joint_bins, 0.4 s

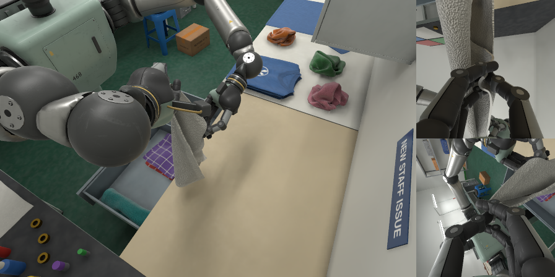R joints 128 31 -121 62 -23 96 -104, 580 -108 1302, -39 77 -50, 15 -48 -86, 0, tips 0 3 139, 23 -6 141, 0 19 150, -23 -4 141. L joints 104 31 -114 80 -2 53 -14, 617 -44 1105, -15 -92 -36, 96 -22 15, 0, tips 0 7 145, 23 10 141, 0 -9 149, -23 7 142. Torso joints 696. Base. Camera 832 -359 1592, -32 49 -81, 87 49 -4

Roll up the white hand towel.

132 146 139 152 111 92 141 0 128 128 128 128 128 128 128 128 128 128 128 128 149 137 117 148 115 108 123 0 128 128 128 128 128 128 128 128 128 128 128 128 128 128 128 128
